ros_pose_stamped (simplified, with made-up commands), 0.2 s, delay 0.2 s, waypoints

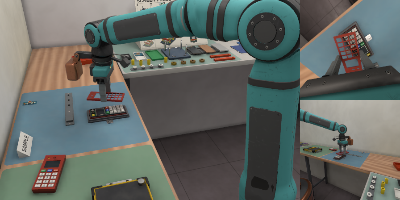R 590 -308 888, 0 0 -100, -9 100 0, 56. Camera 267 543 1372, 16 -86 -49, -98 -18 0
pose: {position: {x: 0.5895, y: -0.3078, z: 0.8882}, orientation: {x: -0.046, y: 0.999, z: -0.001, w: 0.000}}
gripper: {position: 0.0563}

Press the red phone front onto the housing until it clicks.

pose: {position: {x: 0.5777, y: -0.2776, z: 0.8647}, orientation: {x: -0.204, y: 0.979, z: -0.002, w: -0.001}}
gripper: {position: 0.0503}
